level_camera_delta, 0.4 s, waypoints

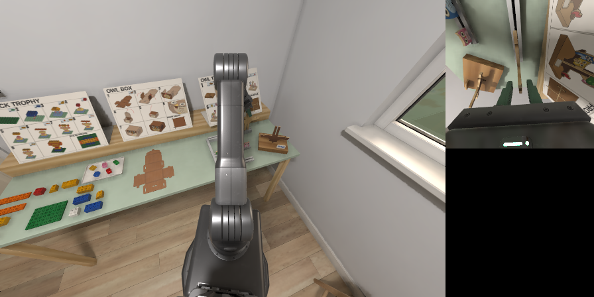R 167 548 819, 39 91 14, -33 0 94, 30. Base. Camera 711, 0 73 68, 100 0 0

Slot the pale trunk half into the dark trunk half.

R500500500500500500470 B500501500
